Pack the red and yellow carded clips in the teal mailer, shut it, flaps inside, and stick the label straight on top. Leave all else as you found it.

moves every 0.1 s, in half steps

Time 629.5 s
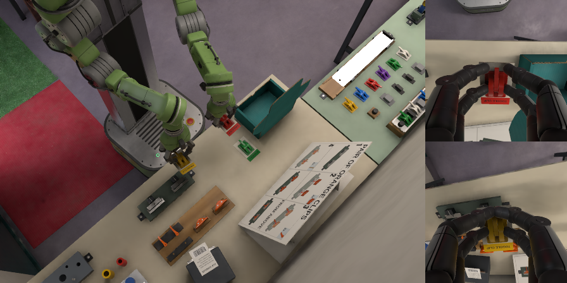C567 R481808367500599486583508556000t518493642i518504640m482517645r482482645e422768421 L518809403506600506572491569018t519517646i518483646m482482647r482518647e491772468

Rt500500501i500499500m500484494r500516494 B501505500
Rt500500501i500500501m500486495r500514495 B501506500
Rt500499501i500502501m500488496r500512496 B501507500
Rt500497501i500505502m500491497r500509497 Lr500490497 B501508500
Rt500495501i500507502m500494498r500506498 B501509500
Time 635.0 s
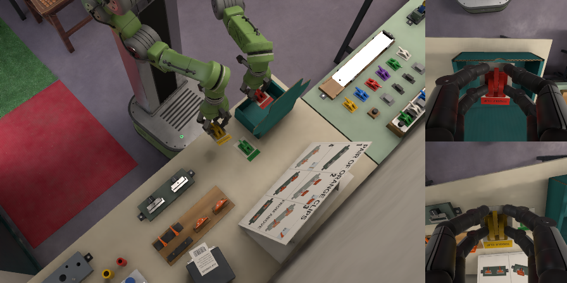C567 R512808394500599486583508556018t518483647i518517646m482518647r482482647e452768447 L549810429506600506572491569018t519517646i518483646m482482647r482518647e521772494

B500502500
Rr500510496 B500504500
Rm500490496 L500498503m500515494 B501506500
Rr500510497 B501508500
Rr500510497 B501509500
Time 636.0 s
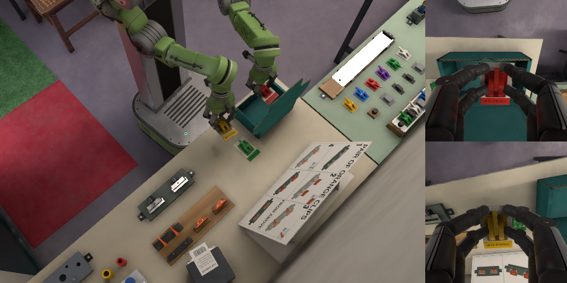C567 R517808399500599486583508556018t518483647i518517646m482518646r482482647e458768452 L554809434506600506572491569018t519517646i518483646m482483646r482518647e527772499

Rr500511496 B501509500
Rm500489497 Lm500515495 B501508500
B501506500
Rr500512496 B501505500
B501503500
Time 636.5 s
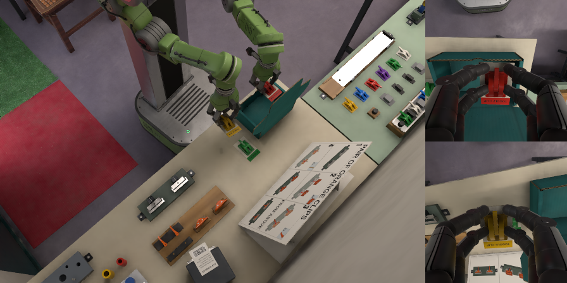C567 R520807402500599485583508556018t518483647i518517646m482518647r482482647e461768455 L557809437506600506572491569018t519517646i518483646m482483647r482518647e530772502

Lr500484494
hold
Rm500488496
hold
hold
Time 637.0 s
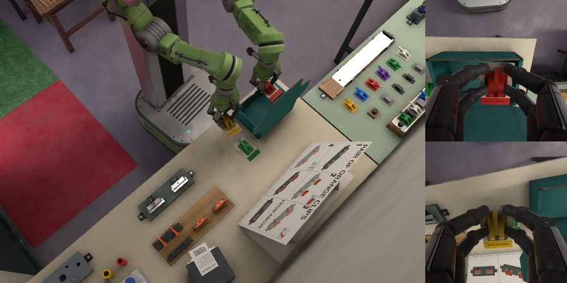C567 R520808402500599486583508556018t518483647i518517646m482518647r482482647e461768455 L557809437506600506572491569018t519517646i518483646m482483647r482518647e530772502

hold
L505506496
L507514490
Rm500487496r500512497 L512526482r500483494e507508485
Re502498499 L515538477499498498500e508510484
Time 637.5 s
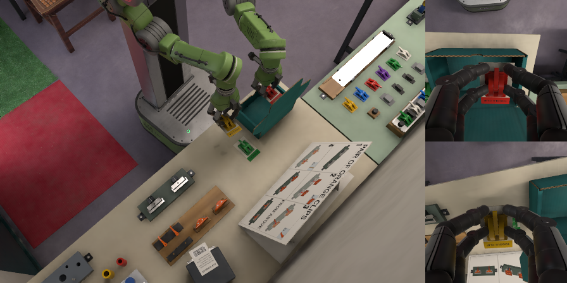C567 R520808402500599485583508556018t518483647i518517646m482518647r482482647e461768455 L559813435506600507572491568018t519517646i518483646m482482647r482518647e531773500

Rr500513496 L514552482
L509560491
L505566496
Rm500487495 L502568499
L500560500
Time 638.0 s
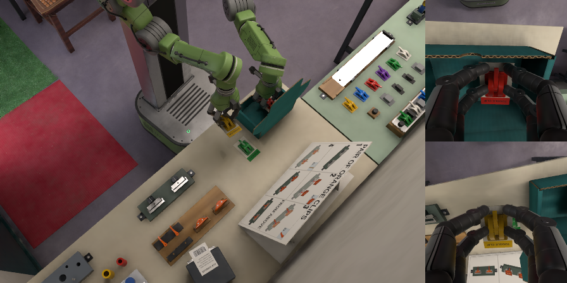C567 R520808402500599485583508556018t518483647i518517646m482518647r482482647e461767455 L561831431506600507572491569018t519517646i518483646m482482647r482517647e532779499

L500546500m500516494
Rr500514495 L498530501r500484493
L500516503t500503500i500497500m500513494r500487494
L500506503t500507500i500493500m500508495r500492495
Rr500514494 Li500493500m500506496r500493495
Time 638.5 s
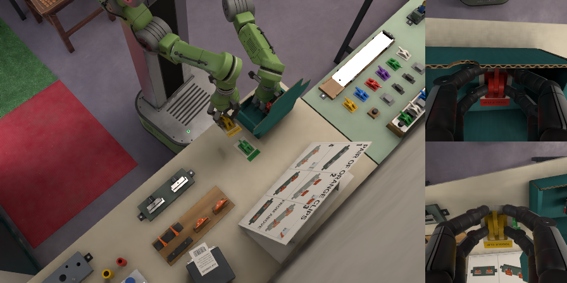C567 R520808402500599486583508556018t518483647i518517646m482518647r482482647e461767455 L561836431507600506572491569027t519522646i518479646m482482645r482518646e532781499

Lm500505497r500494496
Lm500504498r500495497
Lm500503498r500496498
Rr500514495 Lm500502499r500497499
Lm500501499r500499499
Lm500500501r500499500
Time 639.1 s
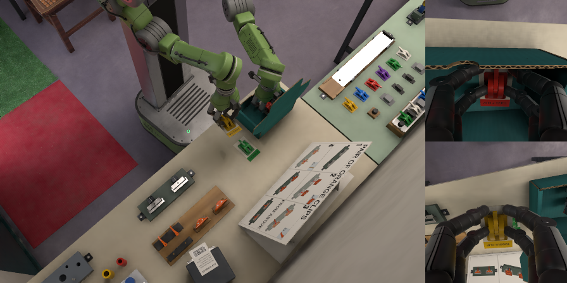C567 R520808401500599486583508556018t518483647i518517646m482518647r482482647e461767455 L561837431507600506572491569032t519524646i518476646m482481644r482519644e532782500

Lm500499501r500501501
Lm500499501r500501501
Lm500498501r500502501
Rm500486494 Lm500497501r500503501
L500496503m500496501r500504501
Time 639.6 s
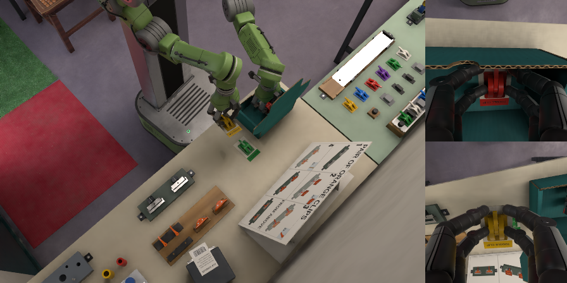C567 R520808402500599486583508556018t518483647i518517646m482518647r482482647e461767455 L561836431507600506572491569032t519524646i518476646m482479645r482521646e532782500

L500482503m500496501
Rr500515495 L500462503t500498500i500503500m500501501r500499501
L498436501500504500500t500497499i500506499m500505499r500495499
L500414503500512503500t500487496i500519494m500519494r500481494
L501404512499528506500t500499500i500501500m500501500r500499500
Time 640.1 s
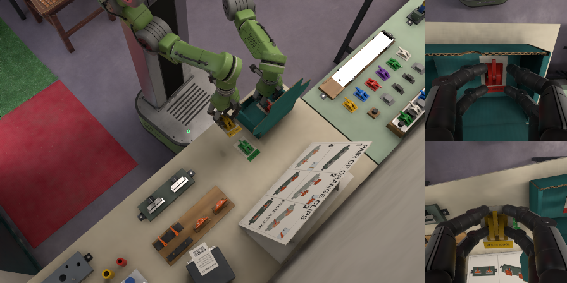C567 R520808401500599486583508556018t518483647i518517646m482518646r482482647e461767455 L561824431506600505574492566019t519519645i518483645m482483645r482517645e532778499

R501498504 L505406521496544508500t500490497i500514495m500514495r500486495
R513500515500498500500m500485495 L511414532495556511500t500504502i500493503m500493503r500508503
R530504528500496500500 L519418540495564511500
R556508546500494500500r500515494 L530422542494568509500
R579512562500490500500 L542424538491568509500
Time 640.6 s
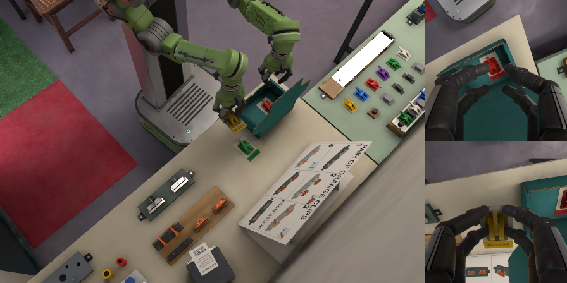C567 R527809407500599486581508558018t518483647i518517646m482518646r482482647e464768454 L565801439500600498598501522021t519519646i518482646m482482646r482519646e534766505

R592518567500488500500 L555430529490568507500
R594522563500490500500 L566438519489568505500m500499500
R581522550502492499500 L573450502488568504500
R561518537502492499500 L575462485487568502500
R534510520 L570482467484568502500
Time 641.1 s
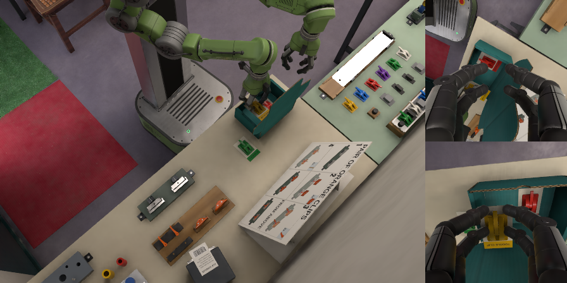C567 R548814421499599486576510564018t518483647i518517646m482518647r482483646e477770452 L583787441490599490592505460023t519520646i518481647m482480647r482520646e544752503

R513502508m500484495 L559502455484564502500
R500500503 L541514461487550499500
L523516474489532498500
L506512488493516497500
hold
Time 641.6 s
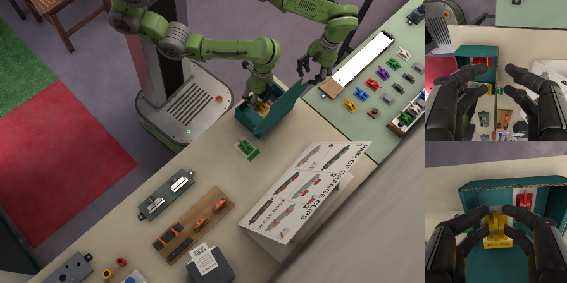C567 R550815422500599486575509565018t518483647i518517646m482518647r482483646e478770452 L593789432484598486569501428023t519520646i518481647m482480647r482520646e553750497

Rm500484494
hold
hold
Rr500515495
R499500498 L497500500
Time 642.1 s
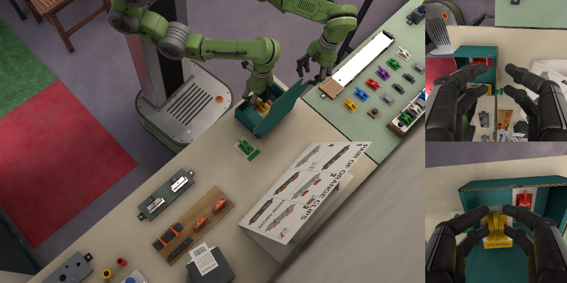C567 R550815422500599486575509565018t518483647i518517646m482518647r482483647e478770452 L593789432485598486569500428023t519520646i518481647m482480647r482520646e553750497

hold
Rm500483493 L497498500
Rr500516494
hold
hold
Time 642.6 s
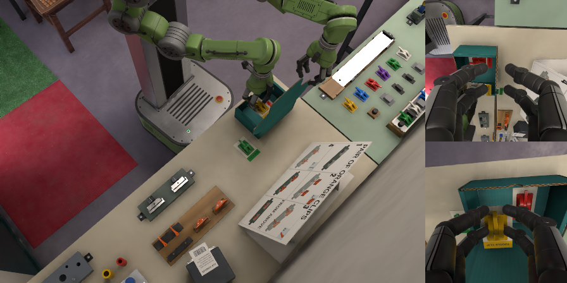C567 R550815421500599486575509565018t518483647i518517646m482517647r482482647e478770452 L593789432485598486569500428023t519520646i518481647m482480647r482520646e553750497

R498508501500498500500
R497520502500496500500
R500538503500496500500
R501554502500496500500
R501564502
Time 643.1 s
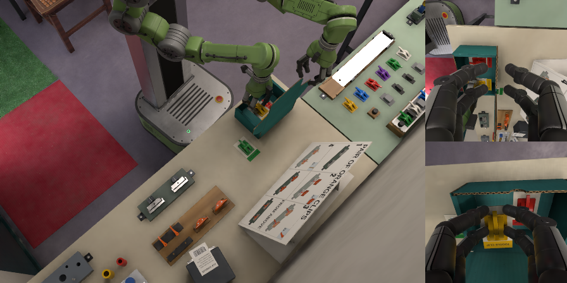C567 R550823422500599486574509567018t518483647i518517646m482517647r482482647e478774453 L593789432485598486569500428023t519520646i518481647m482480647r482520646e553750497

R500564500
R500556500
R499542498
R497526500r500517493
R498514501t500497500i500503500m500486494r500514494
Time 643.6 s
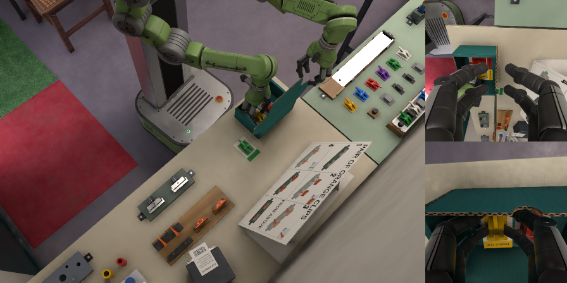C567 R551836421500599486573509567018t518483647i518517646m482517647r482482647e477778453 L593790432485598486569500428023t519520646i518481647m482480647r482520646e553750497

Rt500492500i500508500m500492495r500509495
Ri500507500m500493495r500508495
Ri500507500m500495496r500507495
Rm500496497r500505496
Ri500504501m500496498r500504498
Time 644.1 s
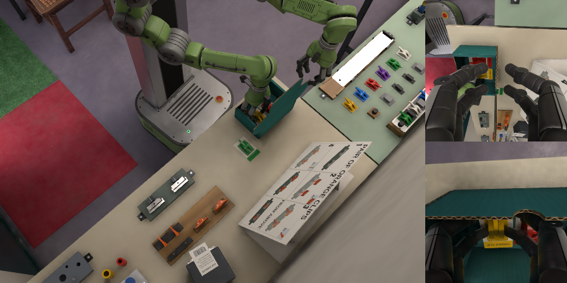C567 R551837421501599486573509567032t518476647i518524646m482518644r482482644e477779453 L593790432485598486569500428023t519520646i518481647m482480647r482520646e553750497

Rm500497499r500503499
Rm500498500r500502500
Rm500499500r500501500
Rm500500501r500500501
Rm500501501r500499501
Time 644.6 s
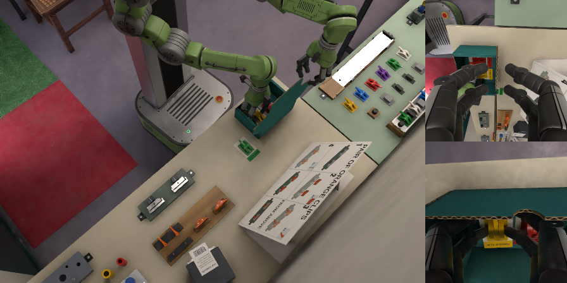C567 R551837421501599486573509567034t518475647i518525646m482519645r482481645e477779453 L593789432485598486569500428023t519520646i518481647m482480647r482520646e553750497

R498498501i500501501m500502501r500498501
R498486501m500503501r500498501
R498466501t500503500i500498500m500500501r500500501
R498440501500496500500t500504499i500494498m500497499r500503499
R497422500500492500500t500513496i500480493m500482494r500517494
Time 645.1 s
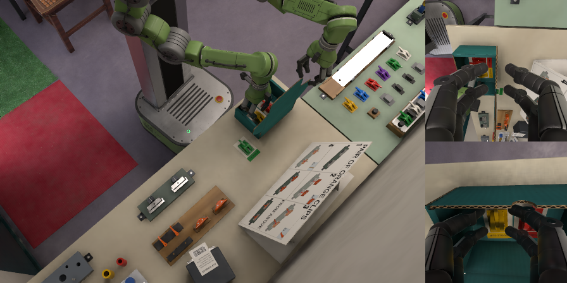C567 R551830421501599487573509568030t518478646i518524647m482521646r482480646e477777453 L593790432485598486569500428023t519520646i518481647m482480647r482520646e553750497

R494414495503480500500t500501500i500498500m500500501r500500501
R490416490506466501500t500503500i500496500m500496500r500504500
R483424480507450503500t500496502i500506503m500508503r500492503
R477430472508440501500
R471436464508438501500
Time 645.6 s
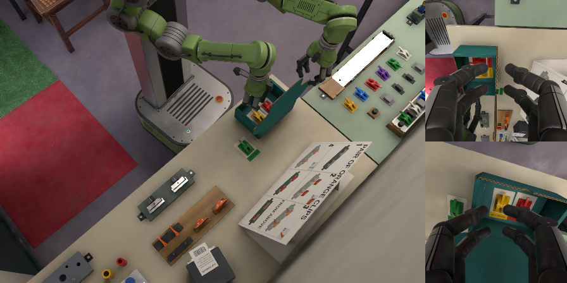C567 R548809418505600492545505589022t518481646i518519646m482518646r482482646e476768451 L593790432485598486569500428023t519520646i518481647m482480647r482520646e553750497

R469442461507440500500
R469446461506442498500
R472450458505442496500e502470479
R477452455505442496500e512478472
R487454451504442495500e520478466
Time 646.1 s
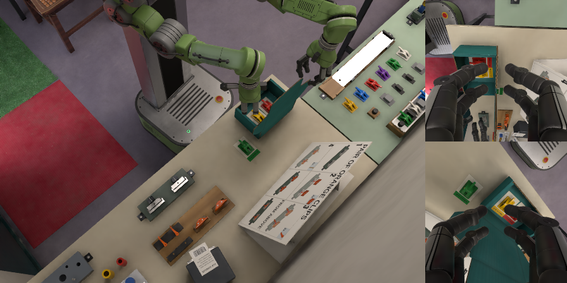C567 R541795407510600502492498600023t518480646i518520646m482520646r482480646e475759446 L593789432485598486569500428023t519520646i518481647m482480647r482520646e553750497

R499458447504442492500 L498500501
R512464445504440492500
R526476447503438490500
R534490451502442489500
R530504466500456490500
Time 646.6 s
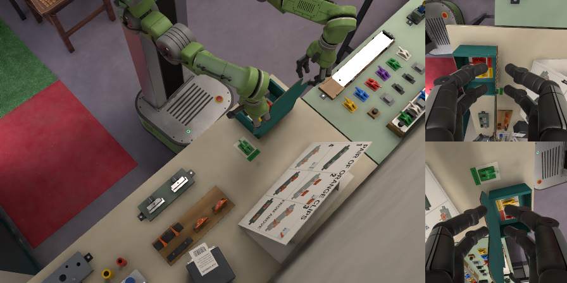C567 R544788394513598512446497584023t518480646i518520646m482520646r482480646e483750434 L592790432485598486569500428023t519520646i518481647m482480647r482520646e553750497

R520508480499470491500
R510506493
R502500499498496497500
hold
R498500504
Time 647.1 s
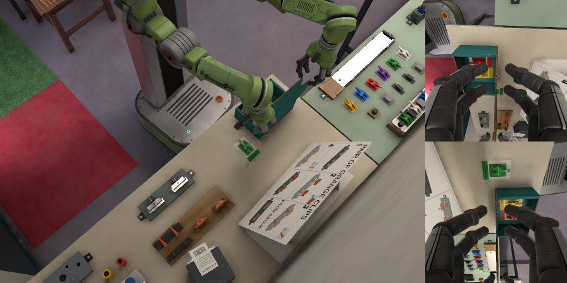C567 R548789390515598514431500572023t518480646i518520646m482520646r482480646e485750431 L592790432485598486569500428023t519520646i518481647m482480647r482520646e553750497

R500500503500500500500
hold
hold
hold
hold
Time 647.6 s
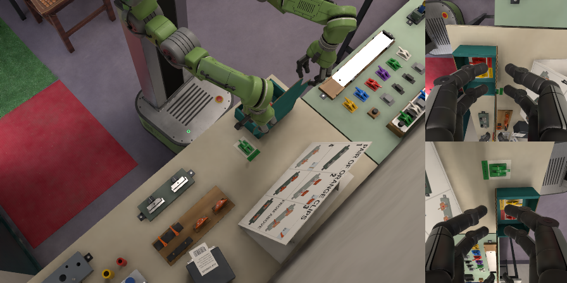C567 R549789390515598515431500572023t518480646i518520646m482520646r482480646e485750431 L593790432485598486569500428023t519520646i518481647m482480647r482520646e553750497

R498498504
R496498505
hold
hold
hold
R500504503t500501500i500498500m500498500r500502500 L498504501t500499499i500503499m500503499r500498499
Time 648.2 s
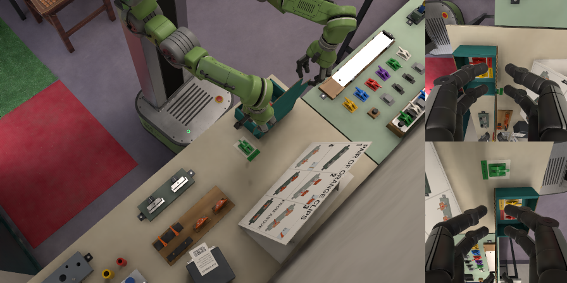C567 R548789390515598515431500572023t518480646i518520646m482520646r482480646e485750432 L593790432485598486569500428023t519520646i518481647m482480647r482520646e553750497

R501512504t500507498i500490497m500490497r500510497 L497512500t500493498i500511497m500510497r500490497
R504522505t500501500i500499500m500499500r500501500 L496522501t500499500i500501500m500501500r500499500
R504528505t500505499i500492498m500493498r500507498 L494528499t500496499i500507498m500507498r500493498
R504530505t500499502i500502502m500502502r500498502 L494532499t500502502i500497502m500498502r500502502
R502530506t500504499i500495499m500495499r500506499 L496528498t500498500i500504499m500504499r500496499
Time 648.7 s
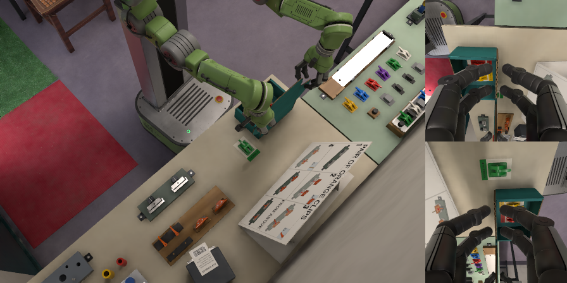C567 R549796391515598515431500572013t518485646i518514646m482514646r482486646e485754432 L592797431485598486569500428014t519516646i518486646m482486646r482515646e552754497

R502522506t500511496i500485494m500484494r500516494 L496522498t500490496i500515494m500514494r500486494
R501514504t500502501i500499501m500499501r500500501 L496512498t500497501i500500501m500501501r500499501
Rt500500502r500497503 L498504501t500499502i500499503m500499503r500501503
Rt500499500i500500501m500499500r500501500 Lt500502501i500500501m500500501r500500501
Rt500511495i500484493m500484493r500517493 Lt500490495i500516493m500516493r500484493
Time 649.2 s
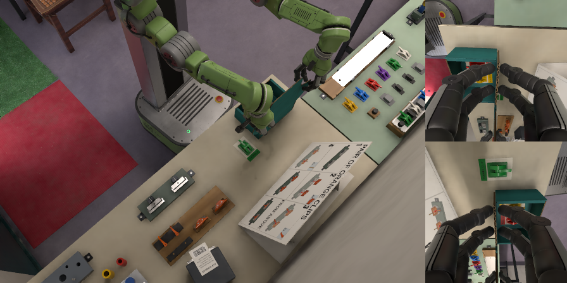C567 R550799391515598515431500572006t518489646i518511646m482511646r482489646e485756433 L591799431485598486569500428005t519512646i518490646m482490646r482511646e552756497

Rt500518491i500474486m500474486r500526486 Lt500482491i500526485m500526486r500474486
Rt500498501i500501501m500501501r500499501 Lt500502501i500497501m500498501r500502501
Rt500504498i500491496m500491496r500509496 Lt500496499i500507497m500507497r500492497
Rt500512494i500481490m500481490r500520490 Lt500489495i500517491m500518491r500482491
Rt500516491i500476486m500476486r500525485 Lt500484491i500524486m500524486r500475486
R496498505500510500500m500477487r500524486 L495498504500490500500t500485492i500523487
R495498506500522500500t500515492i500478487 L493498507500478500500i500522487
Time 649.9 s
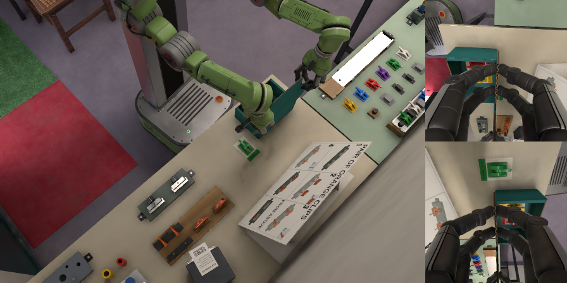C567 R550799391515598514432500573000t518492644i518505644m482506644r482493645e484757433 L591799431485598486570500429000t519508644i518495644m482494644r482507644e551756497

R492498513500538500500 L488498511500462500500
R490498517500550500500 L485500511500450500500
R490500520500556500500 L483500510500444500500r500477487
R492500520500558500500 L481498508500442500500
R494500519500560500500 L480500507500440500500
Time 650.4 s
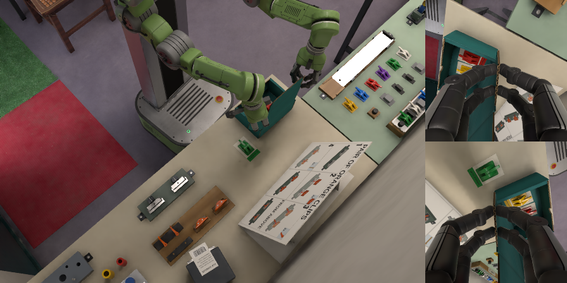C567 R548799394520598507466500594000t518492644i518505644m482507644r482494645e480763439 L589799433492598481592500462000t519509645i518496644m482494644r482507644e546763502

R497498520500560500500 L481500504500440500500
R500498520500560500500 L481500501500442500500
R501498519502558499500 L480498500500442500500
R502500520502558499500 L479500498500440500500
R504500519500560500500 L480498497500440500500
